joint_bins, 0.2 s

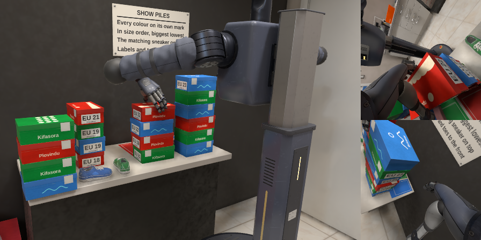R joints 75 82 -64 136 77 -67 22, 424 -267 365, 7 -11 -99, 85 53 0, 96, tips 15 -25 116, 21 118 116, 4 120 117, -12 119 113, -27 112 96. L joints 69 41 -70 84 112 -105 -143, 479 177 249, 8 -41 -91, 100 -1 9, 96, tips 15 21 118, 21 -115 120, 4 -114 121, -13 -114 118, -27 -99 105. Torso joints 656. Base. Camera -664 855 508, 78 -57 -23, -58 -81 4

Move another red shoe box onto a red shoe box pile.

128 127 128 128 128 128 128 255 128 128 128 128 128 128 128 128 128 128 128 128 128 128 128 126 128 128 127 127 129 126 255 128 128 128 128 126 126 128 131 129 128 131 130 129 134 131 128 128 128 128
